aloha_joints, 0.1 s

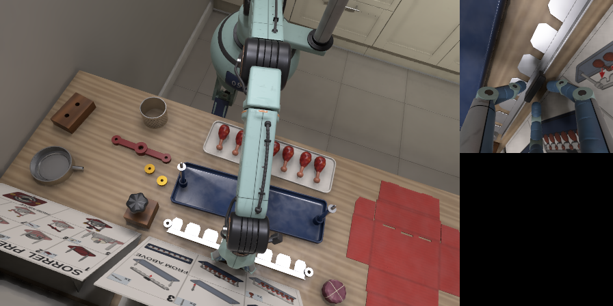R joints -10 60 44 -1 68 13, 660 117 37, -1 0 -100, 100 -5 -1, 40, tips 0 -28 147, 24 14 146, -24 14 147. Torso joints 280. Base. Camera 826 71 910, -46 -5 -89, -27 96 9
[-0.170, 1.050, 0.774, -0.022, 1.193, 0.223, 0.28, 0.000, -0.028, 0.147, 0.024, 0.014, 0.146, -0.024, 0.014, 0.147, 0.280, 0.000, 0.000, 0.000]

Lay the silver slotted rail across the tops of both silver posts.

[-0.169, 1.068, 0.777, -0.022, 1.171, 0.223, 0.28, 0.000, -0.028, 0.147, 0.024, 0.014, 0.146, -0.024, 0.014, 0.147, 0.280, 0.000, 0.000, 0.000]
